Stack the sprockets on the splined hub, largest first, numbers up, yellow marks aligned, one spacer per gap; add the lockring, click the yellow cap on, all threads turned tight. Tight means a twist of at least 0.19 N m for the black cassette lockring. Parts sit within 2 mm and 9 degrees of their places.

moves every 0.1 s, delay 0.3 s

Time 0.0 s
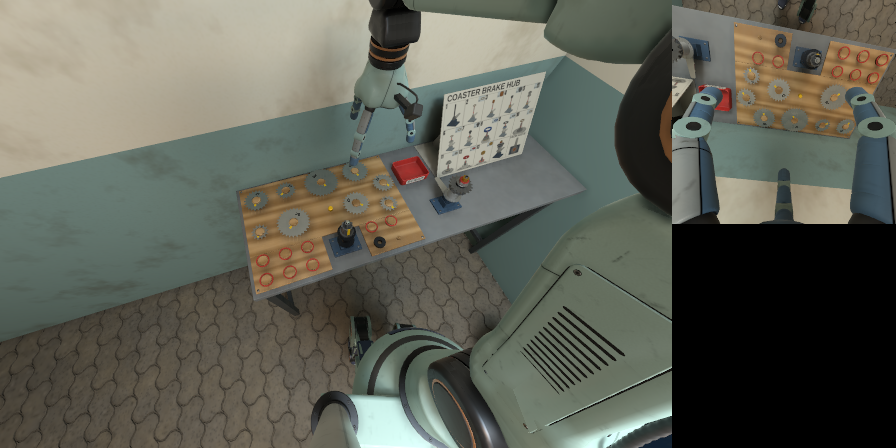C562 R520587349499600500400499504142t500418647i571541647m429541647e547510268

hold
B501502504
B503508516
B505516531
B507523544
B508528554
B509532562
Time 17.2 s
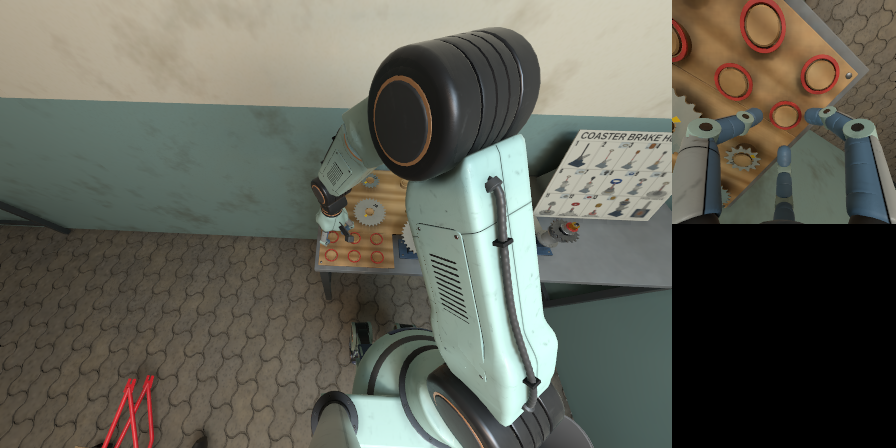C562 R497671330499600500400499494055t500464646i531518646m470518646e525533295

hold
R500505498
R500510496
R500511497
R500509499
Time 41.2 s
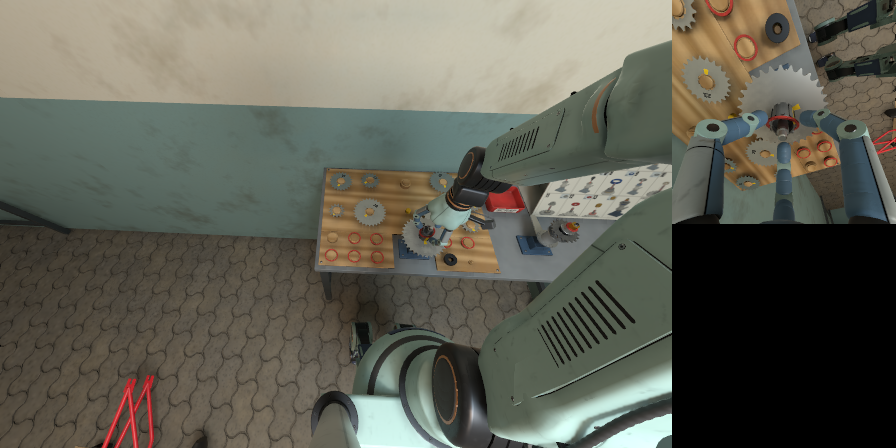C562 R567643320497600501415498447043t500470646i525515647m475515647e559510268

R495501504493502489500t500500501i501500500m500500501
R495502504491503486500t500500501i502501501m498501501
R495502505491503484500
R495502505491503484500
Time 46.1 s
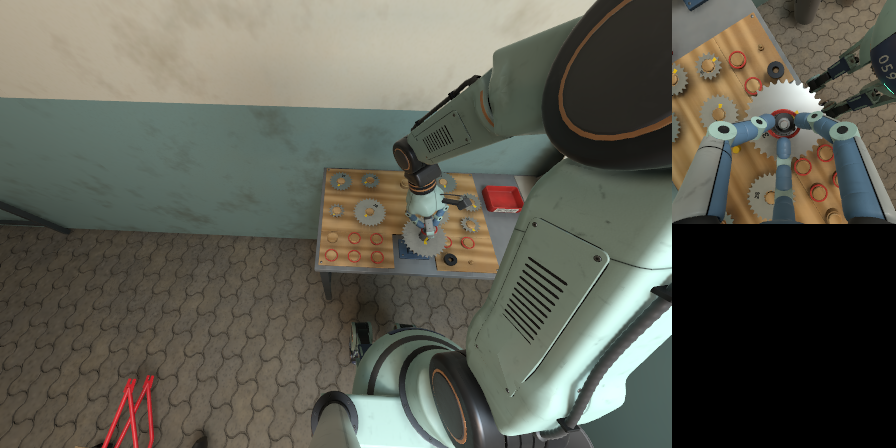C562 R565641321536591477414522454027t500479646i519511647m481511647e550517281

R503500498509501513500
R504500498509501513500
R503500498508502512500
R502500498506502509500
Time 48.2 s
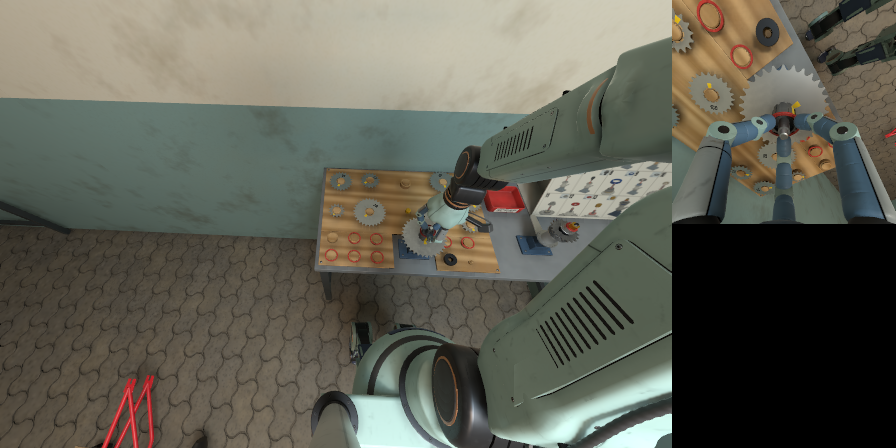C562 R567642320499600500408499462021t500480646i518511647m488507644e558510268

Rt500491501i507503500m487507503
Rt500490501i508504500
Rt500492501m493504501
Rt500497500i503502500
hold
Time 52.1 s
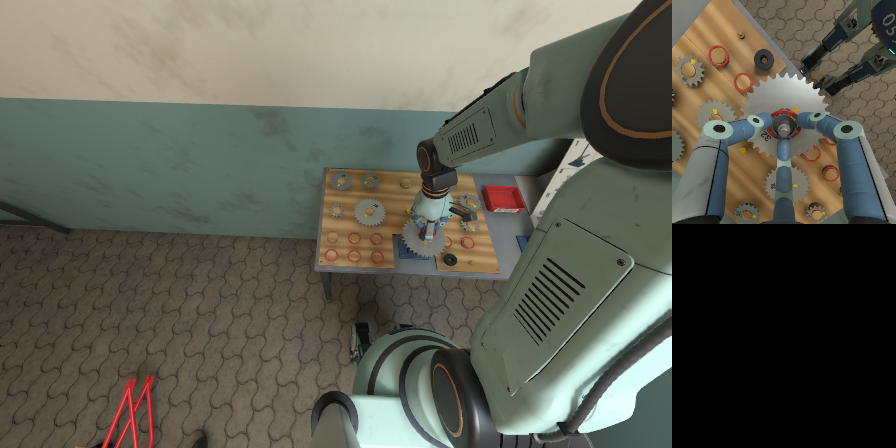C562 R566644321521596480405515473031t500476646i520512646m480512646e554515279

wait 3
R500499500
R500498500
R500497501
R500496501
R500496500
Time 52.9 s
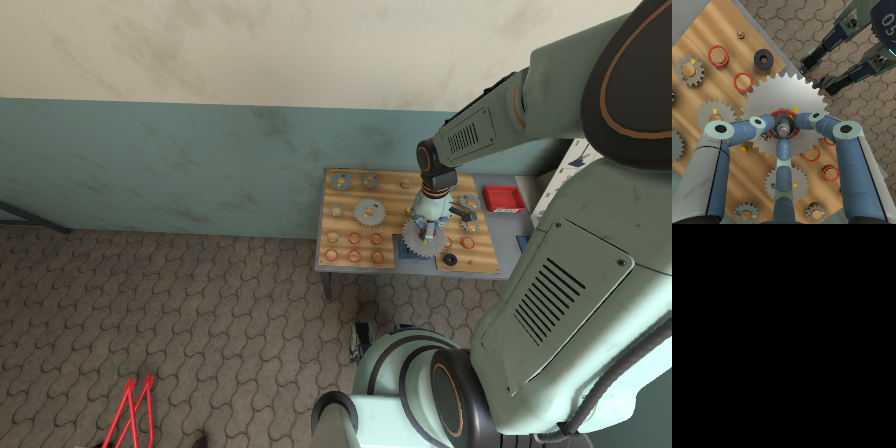C562 R566644321521596480405515473028t500479645i520511645m480511646e554515279

R500496500
R500496500
R500497500
hold
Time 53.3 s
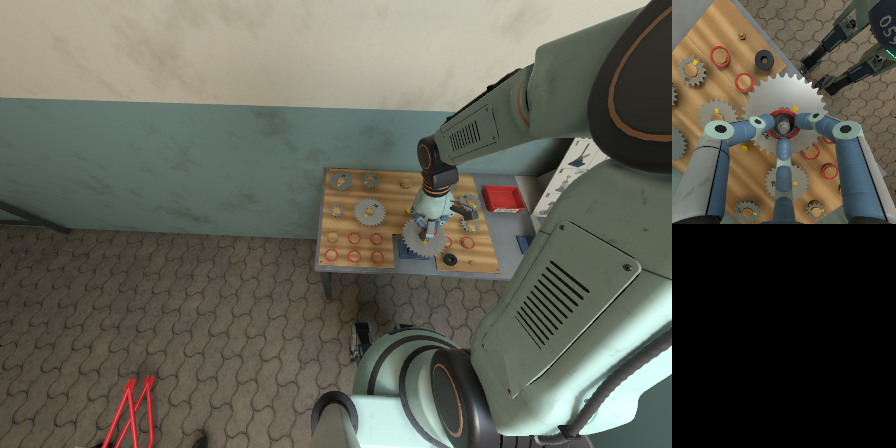C562 R566642321521596480405515473028t500479645i520511645m481511646e554515278

R501500500501500502500
R501500499503500504500
R501500498506501506500
R502500497508501509500
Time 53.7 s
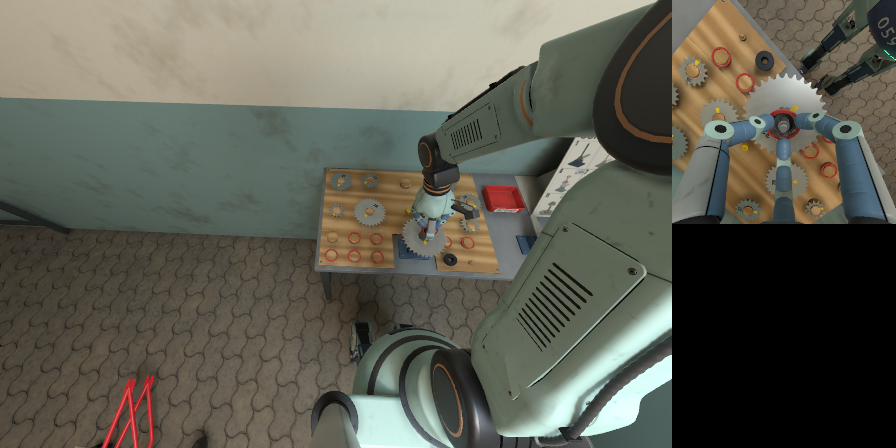C562 R566641321521596481405515473028t500479645i520511645m481511646e554514277

R503500497509501510500
R503500498509501510500
R502500499506501508500
R501500499504500505500
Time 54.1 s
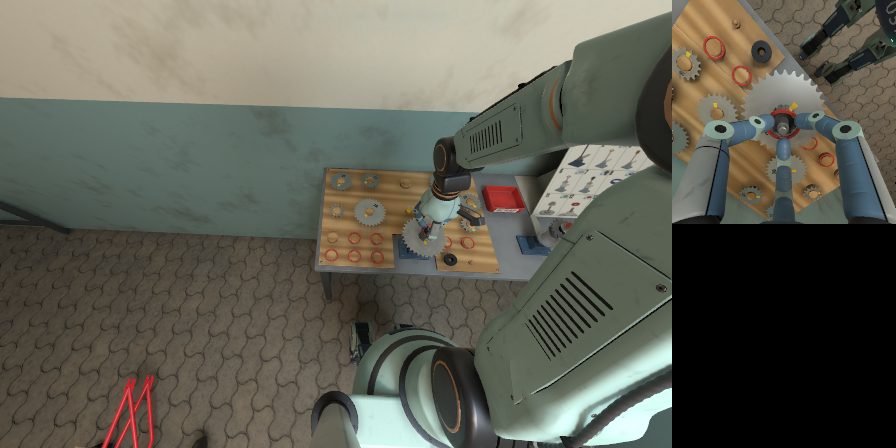C562 R566641320510599490403507476028t500479645i520511645m481511646e556512273

R500500500502500502500
hold
hold
R499501500501500500500
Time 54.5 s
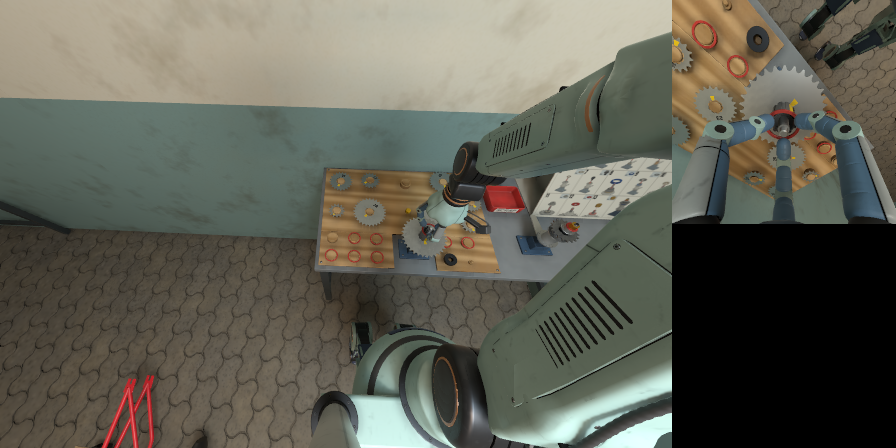C562 R567641320500600498403499477028t500479645i520511645m481511646e558510268

R499503499
R499504499501500501500
R500503500
hold
hold
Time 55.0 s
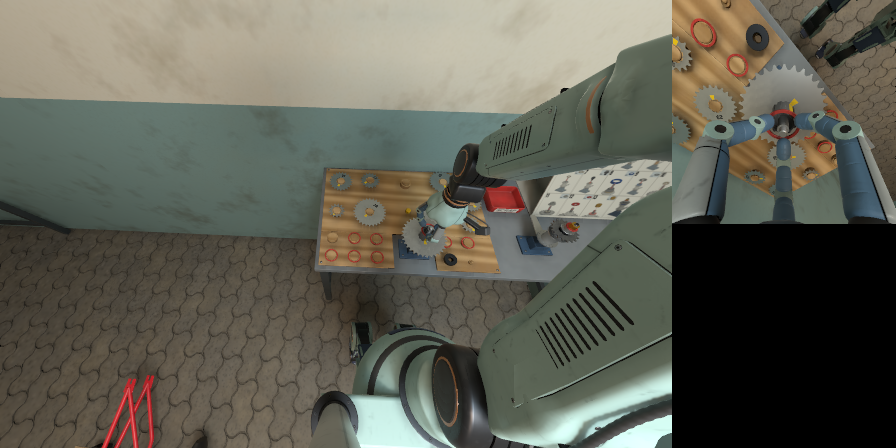C562 R567642320500600499403500477028t500479645i520511645m481511646e558510268

hold
R500501500
hold
R500501500t500499500i497499499m503499499
Rt500495501i502502501m498502501
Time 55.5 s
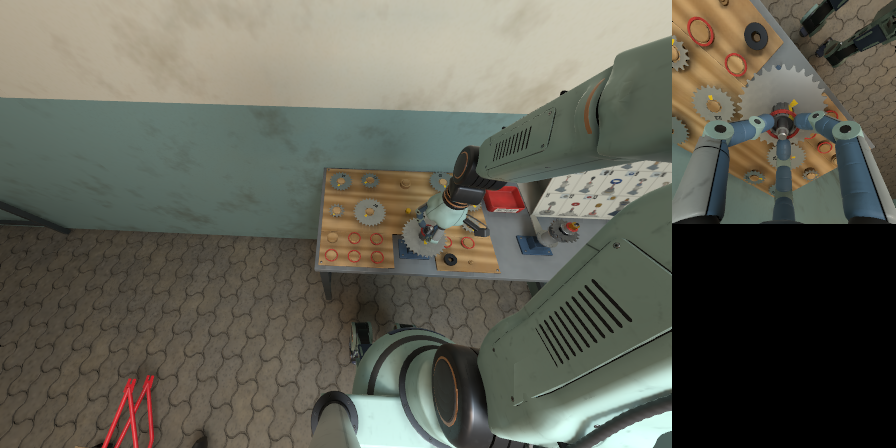C562 R567643320499600500403499477028t500478645i520511645m481511646e558510269

Rt500493501i506503501m494504501
Rt500493501i507504501
Ri505503501
hold
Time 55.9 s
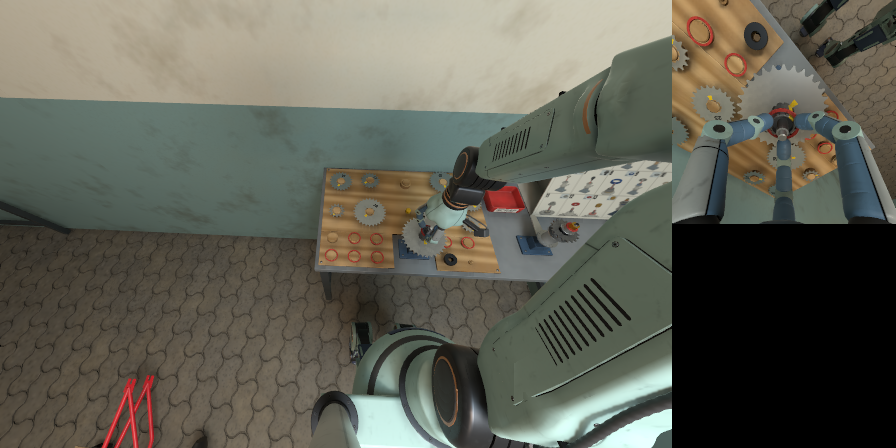C562 R567643320499600500403499477030t500476646i520512646m481511646e558510269

hold
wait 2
R500495500t500488500i510506500m489506500
R499489501t500476500i521512500m479512500
R497482504500501500500t500466500i530517500m470517500
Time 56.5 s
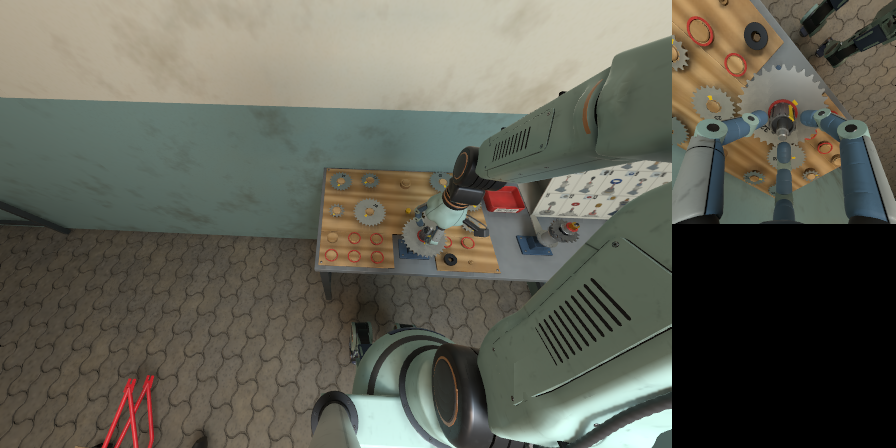C562 R567643320499600499403499477043t500470646i526515647m475515647e558510269

R492480508500503500500t500471500i527515500m473516500
R482486518500509500500
R472494528500515500500i508505499
R467501533500518500500
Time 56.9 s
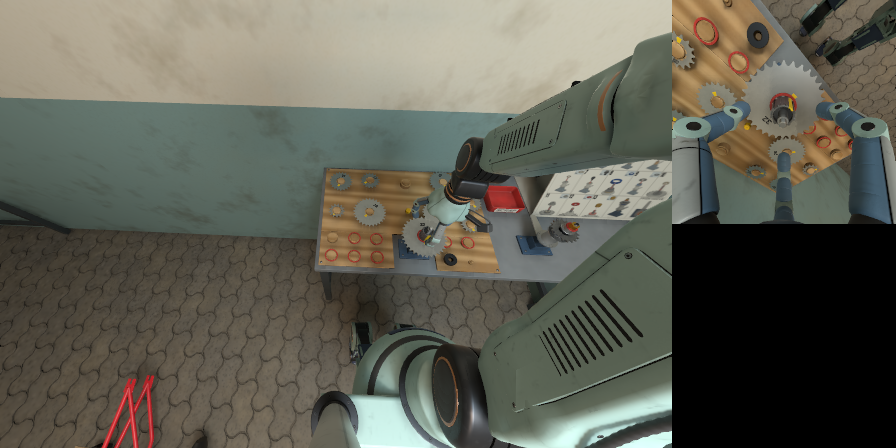C562 R565637321499600500402499478095t500443647i547527648m453527648e558509266

R466505534500519500500
R467510533500519501500
R469514531500518501500
R470519530501519500500
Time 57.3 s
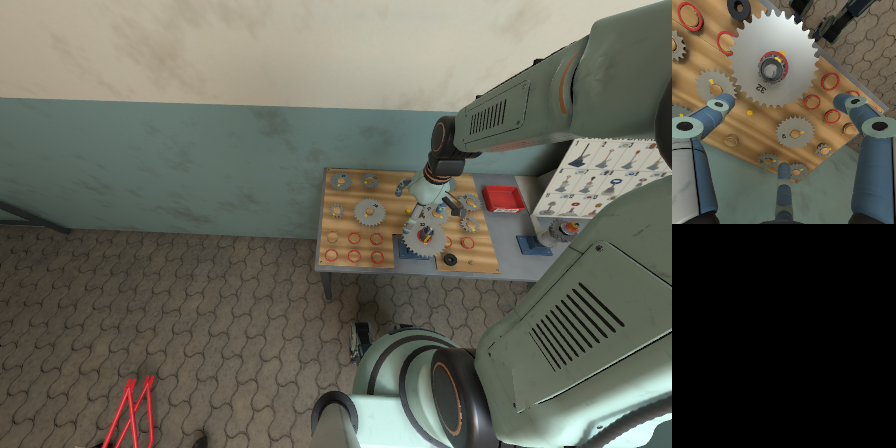C562 R553635333500600499400500500121t500431647i559535647m440535647e555511269

R472525528501519500500
R476532524501518501500
R481537519501518501500
R487541514501518501500
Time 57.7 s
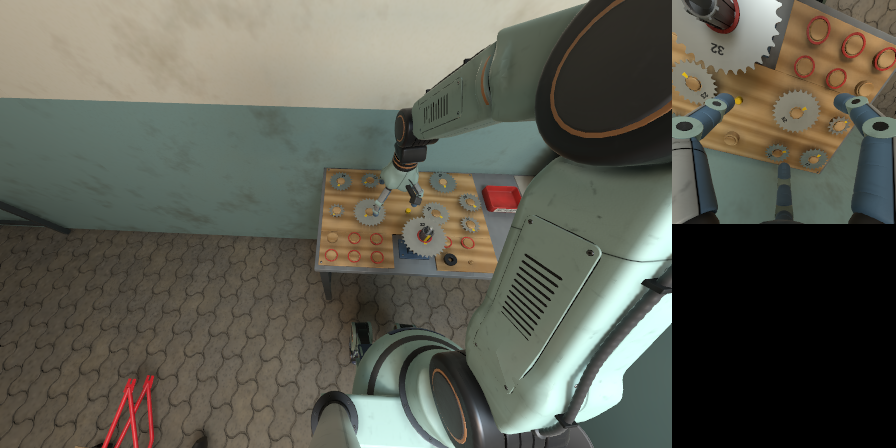C562 R540642346500600499404500528122t500431647i560535647m440535647e550518283

R491543509501517500500
R496537505501512500500
R499529501501506501500
R500519500
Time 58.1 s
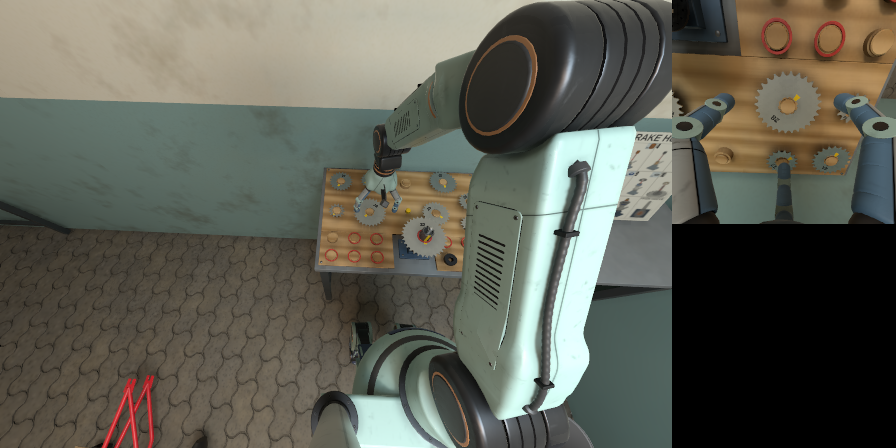C562 R532659354499600499415500553122t500431647i560535647m440535647e545529297

R500513499
R500506500
hold
hold
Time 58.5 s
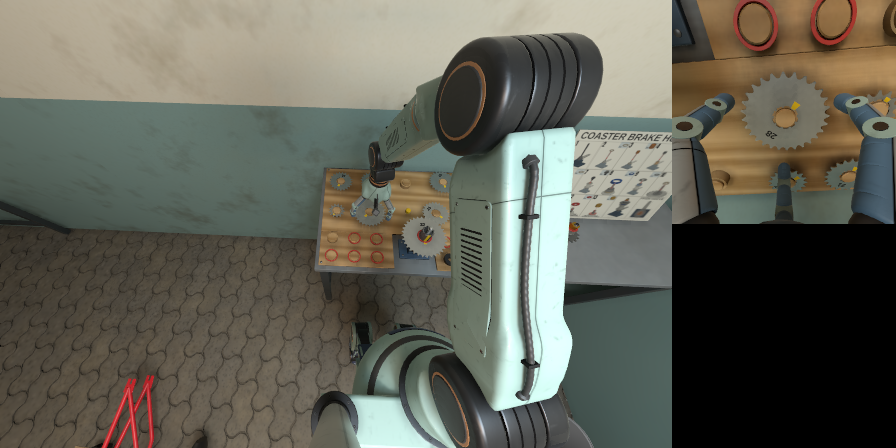C562 R531670354499600500420499560122t500431647i560535647m440535647e543537304

hold
R499505499
R498510498
R498512498500500499500
R499509500
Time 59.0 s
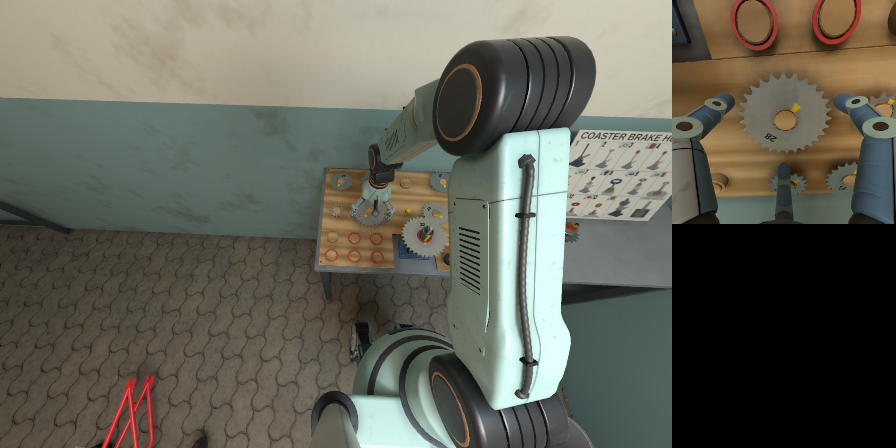C562 R531671354499600500420499560122t500431647i560535647m440535647e543537305

R500505500
hold
R500500500
Rt500507500i496497500m504498500
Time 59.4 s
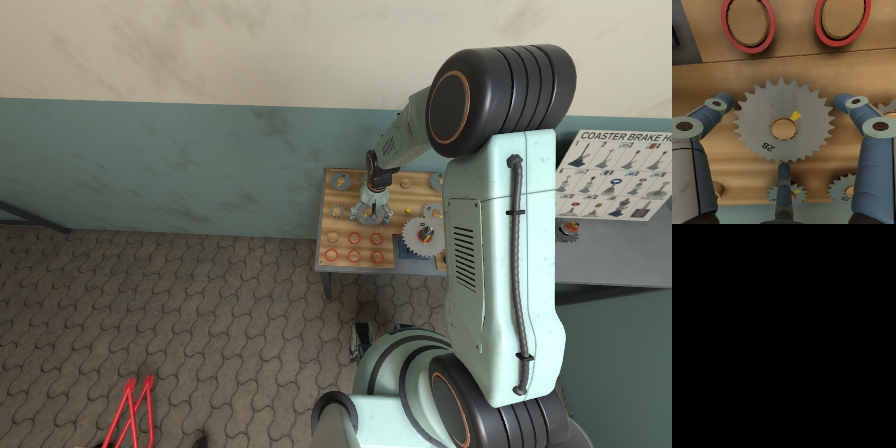C562 R531675354500600500420500560122t500431647i560535647m440535647e542540307

Rm508495500
Rm503498500
Rt500497500i496498500m503498500
Rt500497500i498499500
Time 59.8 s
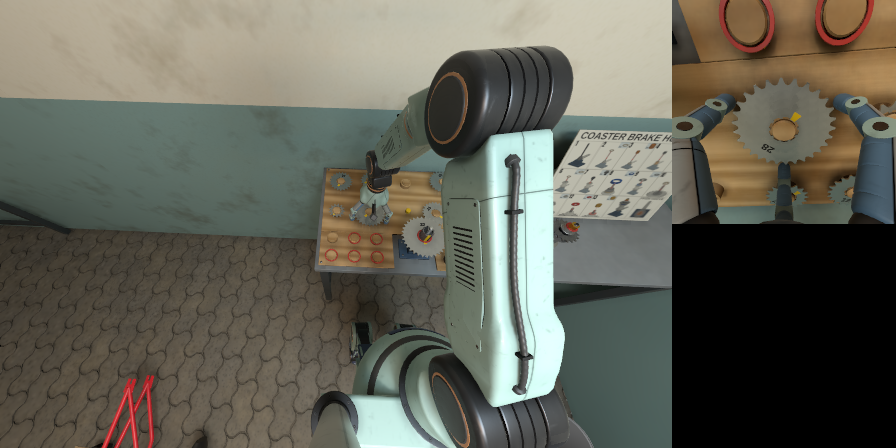C562 R531676354500600500420500560117t500434647i558534647m442534647e542540307

Rt500501501i494496501m506496501
hold
Rt500505500i493496500m507496500
Rt500505500i494497500
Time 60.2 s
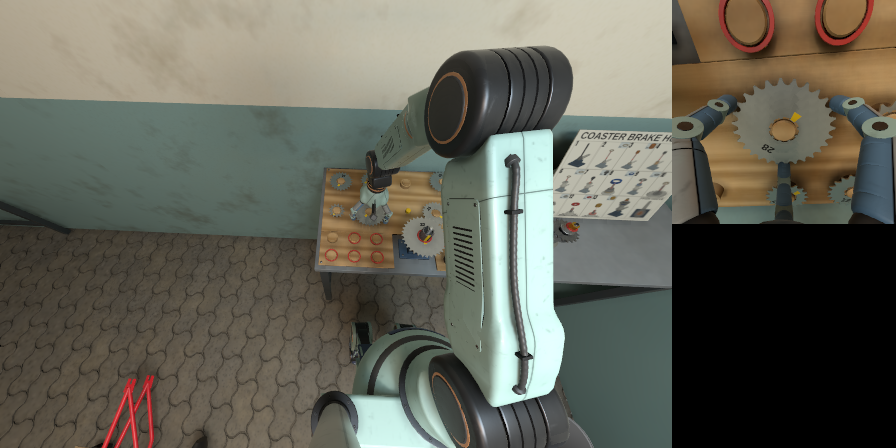C562 R531676354500600500420500560113t500434647i556532647m445532647e542540307

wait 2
R500498500t500506501i492495501m507496501
R500494500t500508501i489494501m510495501
R500487500
R500479500t500508500i489493501m511495500
R500466500500495500500
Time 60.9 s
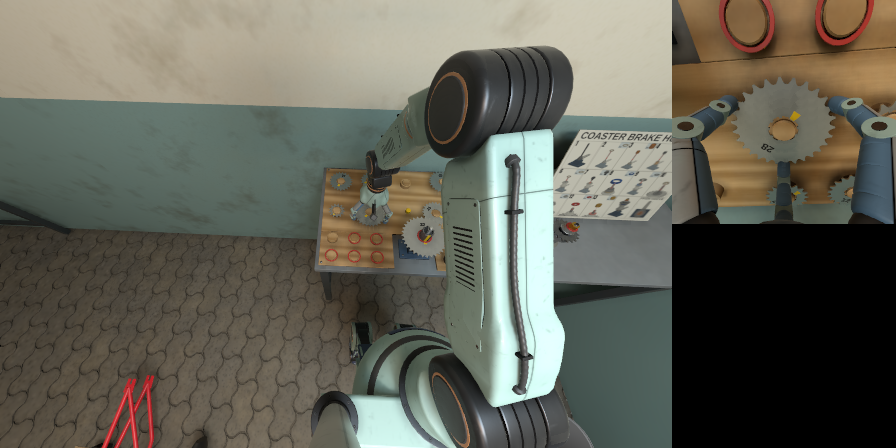C562 R531675354500600500420500560109t500436647i554531647m447530647e542540307

R501455499500490500500
R503449497499488500500
R506449494499487500500
R513455488500487500500
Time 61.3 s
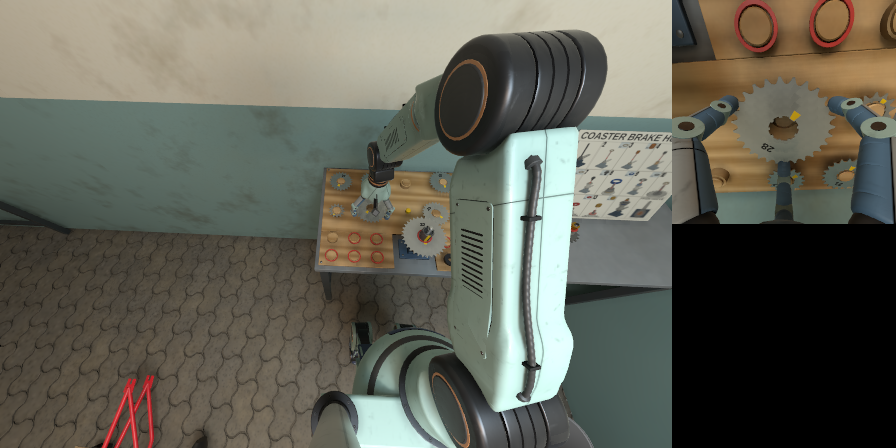C563 R531666354500600500418499558109t500436647i554531647m448530647e543534302

R520461481500487500500
R528470473499486500500
R533479469499486499500
R536488466499487499500
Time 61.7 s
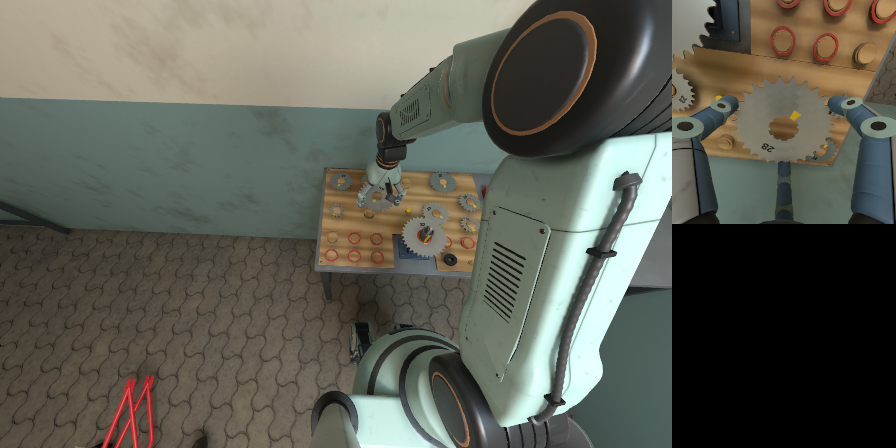C562 R534645351499600501409499541109t500436647i554531647m448531647e547522289

R537494464499487500500
R537498464499486500500m509494500
R537500465500486499500
R533508469500488499500
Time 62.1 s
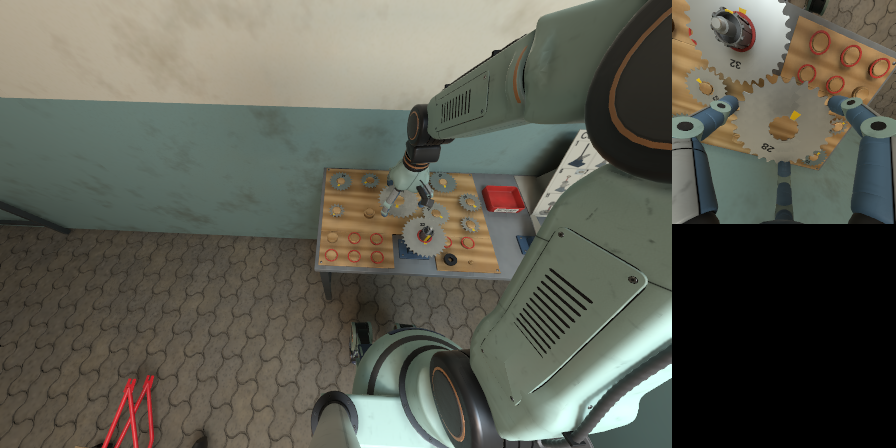C562 R547635338499600500402499522109t500436647i554531647m448530647e553513274

R526515475499490499500
R515519486499493499500
R505518496
R501513499
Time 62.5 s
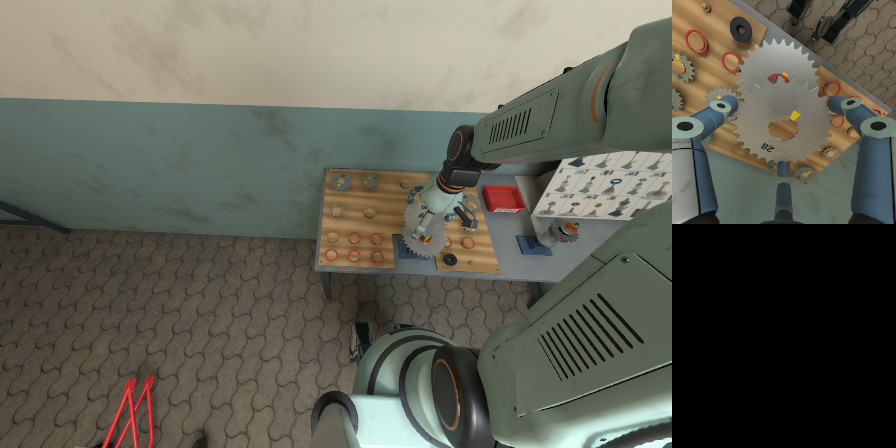C562 R563636324499600501400499502109t500436647i554531647m448530647e557509265

R500507500
hold
hold
hold
